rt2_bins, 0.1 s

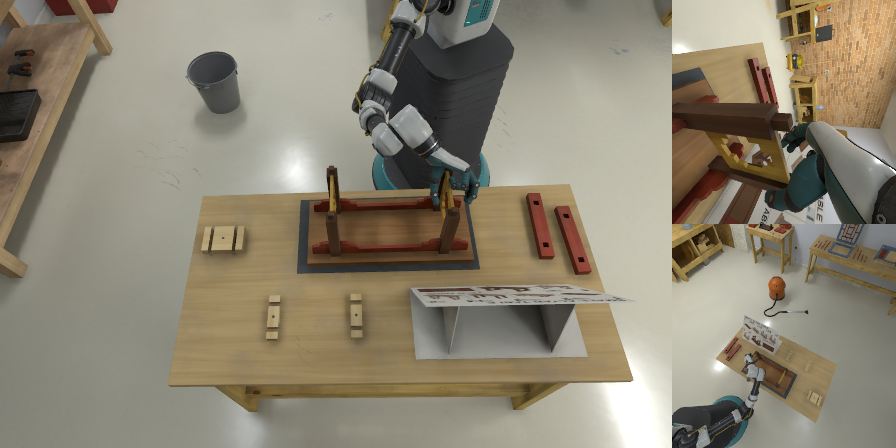R 621 -386 199, 64 -23 -74, 32 95 -1, 64, tips 15 7 124, 24 86 126, 6 86 126, -10 40 66, -21 39 59. Base. Camera 1126 -850 1156, -50 15 -85, 38 92 -6

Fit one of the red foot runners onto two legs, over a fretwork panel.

0 125 129 136 128 128 128 85 128 128 128 128 128 128 128 128 128 128 128 128 128 128 128 128 128 128
